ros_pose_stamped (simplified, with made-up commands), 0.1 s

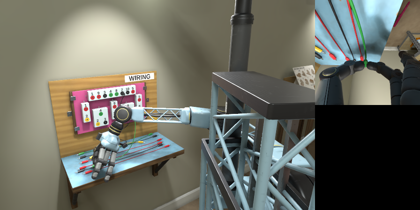R -599 467 782, -49 -27 -83, 48 -88 0, 4, tips 0 -20 159, 30 95 176, 0 8 161, -30 95 176. Base. Camera -314 -413 1342, 1 96 -29, 100 -2 -1
pose: {position: {x: -0.5988, y: 0.4671, z: 0.7819}, orientation: {x: 0.927, y: 0.238, z: -0.282, w: 0.072}}
gripper: {position: 0.0039}
thumb: {thumb_x: 0.0000, thumb_y: -0.0197, thumb_z: 0.1586}
index: {index_x: 0.0303, index_y: 0.0955, index_z: 0.1761}
middle: {middle_x: 0.0000, middle_y: 0.0076, middle_z: 0.1614}
ring: {ring_x: -0.0303, ring_y: 0.0947, ring_z: 0.1763}
base: {forward: 0.0000, left: 0.0000, turn_left: 0.000}

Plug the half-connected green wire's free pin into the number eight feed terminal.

pose: {position: {x: -0.5987, y: 0.4679, z: 0.7836}, orientation: {x: 0.926, y: 0.238, z: -0.283, w: 0.072}}
gripper: {position: 0.0000}
thumb: {thumb_x: 0.0000, thumb_y: -0.0100, thumb_z: 0.1534}
index: {index_x: 0.0303, index_y: 0.0933, index_z: 0.1768}
middle: {middle_x: 0.0000, middle_y: -0.0078, middle_z: 0.1517}
ring: {ring_x: -0.0303, ring_y: 0.0938, ring_z: 0.1764}
base: {forward: 0.0000, left: 0.0000, turn_left: -0.001}
